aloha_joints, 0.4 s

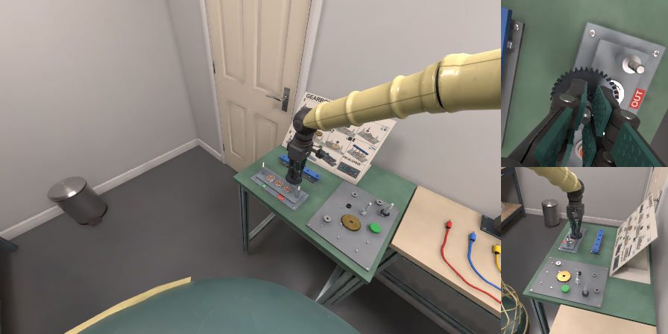R joints 123 -7 52 92 -51 -54 -9, 653 250 98, 1 0 -100, -99 11 -1, 9. Torso joints 655. Camera 115 51 640, 57 45 -69, 63 -78 0
[2.140, -0.122, 0.909, 1.606, -0.888, -0.939, -0.162, 0.08, 0.655]

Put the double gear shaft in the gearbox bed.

[2.125, -0.197, 0.938, 1.574, -0.890, -0.935, -0.102, 0.00, 0.655]
